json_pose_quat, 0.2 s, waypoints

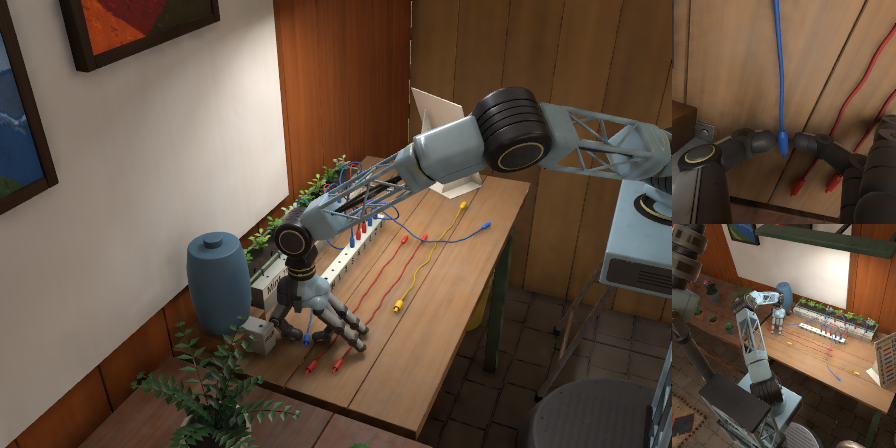R 738 472 805, -2 2 -100, -95 -30 2, 20, tips 0 -23 158, 30 123 159, 0 20 160, -30 125 157. Base. Camera 168 1403 1750, 40 -76 -51, -90 -44 -3
{"arm": {"position": [0.738, 0.472, 0.805], "rotation": [0.002, -0.807, 0.591, 0.015], "gripper": 0.020, "thumb": [0.000, -0.023, 0.158], "index": [0.030, 0.123, 0.159], "middle": [0.000, 0.020, 0.160], "ring": [-0.030, 0.125, 0.157]}, "base": [0.000, 0.000, 0.000]}

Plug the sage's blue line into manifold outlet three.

{"arm": {"position": [0.738, 0.472, 0.803], "rotation": [0.003, -0.807, 0.590, 0.015], "index": [0.030, 0.126, 0.156], "middle": [0.000, 0.021, 0.160]}}
